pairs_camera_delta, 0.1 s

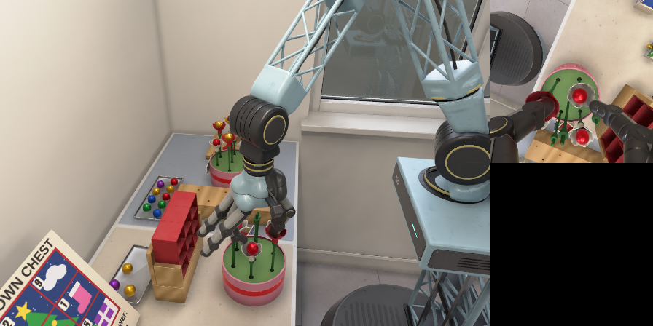R 31 157 803, 2 83 55, -96 17 -23, 49, tips 0 -36 174, 30 124 157, 0 36 178, -30 122 159. Base. Camera 786, 0 -84 -54

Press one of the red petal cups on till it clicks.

position x=+0 y=+7 z=+5 rotation rx=-0.5 ry=-0.8 rz=+1.3 grip=+4 thumb thumb_x=+0 thumb_y=-4 thumb_z=+3 index index_x=+0 index_y=+0 index_z=+0 middle middle_x=+0 middle_y=+0 middle_z=+0 ring ring_x=+0 ring_y=+4 ring_z=-4 | base forward=+0 left=+0 turn_left=+0.0
